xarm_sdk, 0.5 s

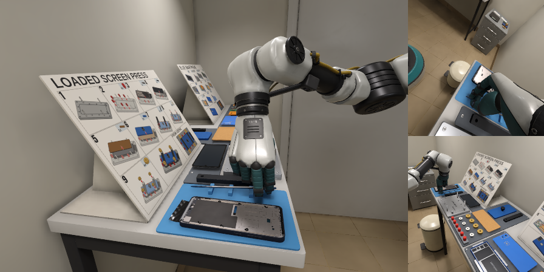R 448 -499 16, -20 -10 -98, 71 67 -21, 0, tips 15 41 124, 24 51 125, 6 53 125, -10 42 56, -22 42 51. Base. Camera 731 -255 240, -51 -80 -31, -83 55 -6
arm.set_servo_cartesian([448.2, -498.7, 16.2, -167.9, -3.6, 132.7])
arm.set_gripper_position(0)
arm.move_thumb(14.7, 40.5, 123.8)
arm.move_index(23.8, 51.0, 125.0)
arm.move_middle(5.9, 52.8, 124.6)
arm.move_ring(-10.1, 42.3, 56.2)
arm.move_little(-21.8, 41.7, 51.0)
base.move(0.0, 0.0, 0.0)

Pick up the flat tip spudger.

arm.set_servo_cartesian([467.9, -497.8, 34.9, -169.3, 10.8, 131.0])
arm.move_thumb(16.9, 55.2, 118.3)
arm.move_index(21.9, 44.1, 122.3)
arm.move_middle(5.8, 46.1, 121.0)
arm.move_ring(-10.2, 42.5, 56.0)
arm.move_little(-21.4, 41.7, 50.9)
